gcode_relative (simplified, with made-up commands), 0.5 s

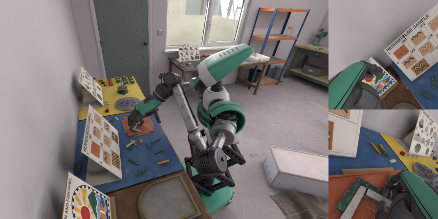R 567 -154 10, 19 7 -98, 89 -43 14, 4, tips 18 33 107, 19 58 108, 7 45 63, -10 42 56, -22 41 51. L 445 318 404, 0 0 -100, -98 -19 0, 96, tips 15 12 123, 21 -106 124, 4 -106 125, -13 -107 122, -28 -104 102. Base. Camera 383 881 837, -2 -84 -55, -100 1 3

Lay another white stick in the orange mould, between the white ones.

T1 G91 G1 X-1.2 Y4.0 Z-1.7 A1.3 B-0.8 C0.2 S0.0
